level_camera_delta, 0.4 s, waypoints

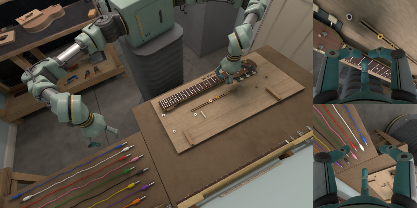R -315 575 221, 0 100 0, 58 0 82, 80, tips 0 -48 147, 42 24 147, -42 24 147. L 268 664 531, 0 100 0, -2 0 -100, 18, tips 0 17 132, 15 -8 132, -15 -9 133. Base. Camera 739, -14 84 52, 99 16 0

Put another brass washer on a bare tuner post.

R500500500500500500499t500500500i500500500m500500500 L413514404500451500499t500500500i500500500m500500500 B500500500
